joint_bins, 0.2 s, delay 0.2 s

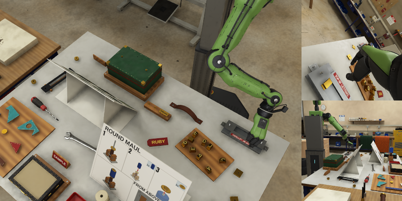R joints -24 44 96 -83 91, 246 -525 911, -23 -10 -97, 17 -98 6, 20, tips 15 23 125, 15 71 125, 6 44 74, -10 40 66. Torso joints 906. Base. Camera 119 -1312 2150, -25 53 -81, 91 42 -1

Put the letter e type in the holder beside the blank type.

104 146 114 184 119 52 128 128 128 128 128 128 128 128 128 128 128 128 128 128 128 128
